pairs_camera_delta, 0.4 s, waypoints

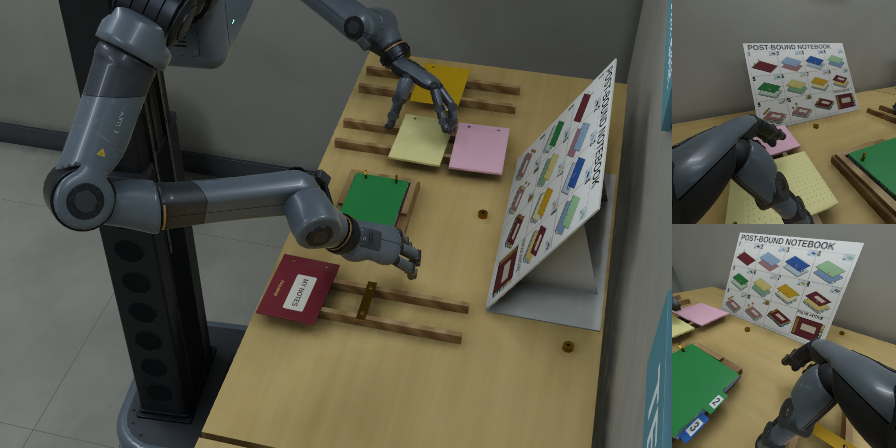R 73 50 1761, 2 33 94, 100 8 -5, 96, tips 17 -12 122, 29 102 125, 6 106 125, -18 106 121. L 165 -197 2028, -5 99 11, -94 -8 33, 96, tips 17 13 122, 29 -105 124, 6 -106 125, -18 -107 121. Base. Camera 1288, -2 -74 -67

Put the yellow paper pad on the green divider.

R: position x=+0 y=+0 z=+0 thumb thumb_x=+0 thumb_y=+0 thumb_z=+0 index index_x=+0 index_y=+3 index_z=+0 middle middle_x=+0 middle_y=+0 middle_z=+0 ring ring_x=+0 ring_y=+1 ring_z=+0 | L: position x=+0 y=+2 z=+2 thumb thumb_x=+0 thumb_y=+0 thumb_z=+0 index index_x=+0 index_y=-1 index_z=+0 middle middle_x=+0 middle_y=+1 middle_z=+0 ring ring_x=+0 ring_y=-1 ring_z=+0 | base forward=+0 left=+0 turn_left=+0.0
